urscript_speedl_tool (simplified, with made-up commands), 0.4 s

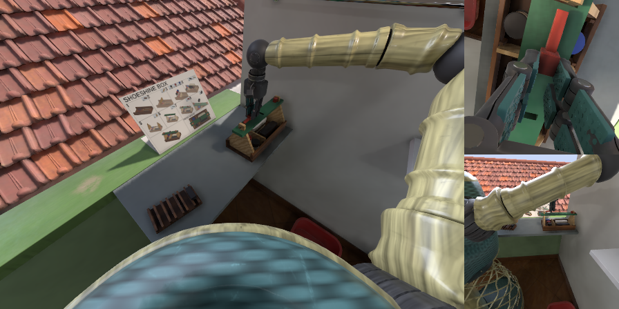R 93 407 605, 0 100 0, -77 0 64, 17. Base. Camera 609, 0 76 66, 100 0 0

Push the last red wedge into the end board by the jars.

speedl(in_tool([-0.001, -0.002, 0.035, 0.00, 0.00, -0.01]), a=5)
rq_move(234)
set_base([0.000, 0.000, 0.000])
